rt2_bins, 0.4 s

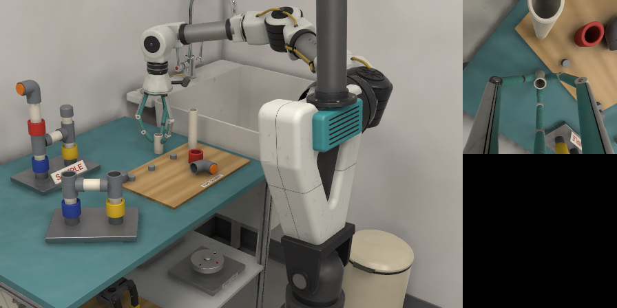R 706 -226 47, -1 0 -100, -41 91 0, 24, tips 0 -18 199, 16 10 199, -16 9 200. Base. Camera -472 880 759, 57 -70 -43, -76 -65 5

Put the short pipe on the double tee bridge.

0 128 128 127 128 128 128 248 128 142 123 111 117 120 146 117 120 128 128 128
